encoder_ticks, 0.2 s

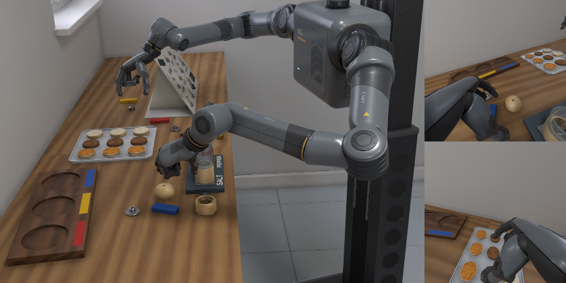R joints 14 78 -16 117 58 -58 72, 597 -337 1043, 13 40 -91, 91 -41 -5, 45, tips 17 5 124, 27 88 125, 6 44 75, -13 40 66. L joints 26 57 -37 120 55 -56 50, 548 114 959, -14 -40 -91, -97 24 5, 44, tips 17 -5 124, 27 -87 125, 6 -43 74, -13 -40 66. Torso joints 694. Base. Camera 751 1387 1610, -21 -89 -41, -97 25 -6
2213,2934,1869,3375,2710,1389,2871,45,17,5,124,27,88,125,6,44,75,-13,40,66,2339,2699,1632,3415,2672,1410,2612,44,17,-5,124,27,-87,125,6,-43,74,-13,-40,66,694,0,0,2048

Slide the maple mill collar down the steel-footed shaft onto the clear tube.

2213,2934,1869,3376,2709,1389,2872,45,17,4,124,27,88,125,6,44,74,-13,40,66,2222,2780,1690,3472,2676,1464,2609,44,17,-5,124,27,-87,125,6,-44,74,-13,-41,66,694,0,0,2048
